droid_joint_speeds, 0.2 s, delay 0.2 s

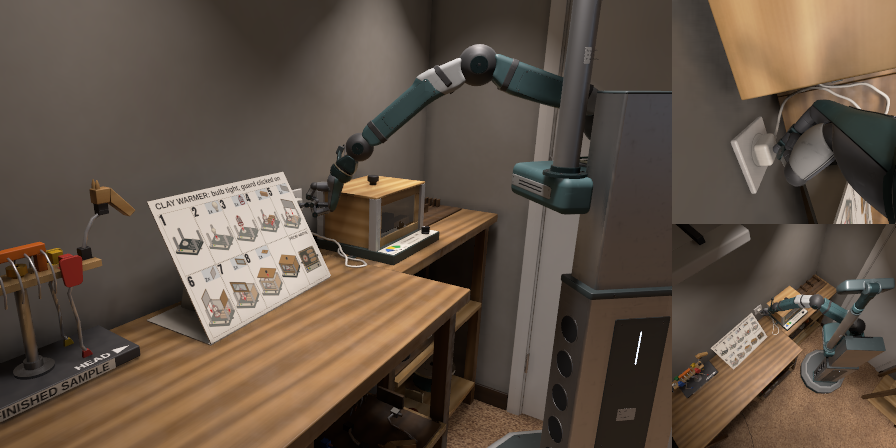R joints -71 61 70 13 170, 312 722 146, 20 93 -31, 4 -33 -94, 0, tips 21 44 80, 17 46 124, 6 43 74. Torso joints 778. Base. Camera -1061 801 471, 96 -12 -27, -13 -99 0

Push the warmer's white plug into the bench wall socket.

[-0.07, -0.39, 0.75, -0.40, -0.09, 1.00, 0.000, 0.000, 0.000, -0.005, 0.008, 0.001, 0.000, 0.000, 0.000, 0.000, 0.003, 0.000, -0.02]
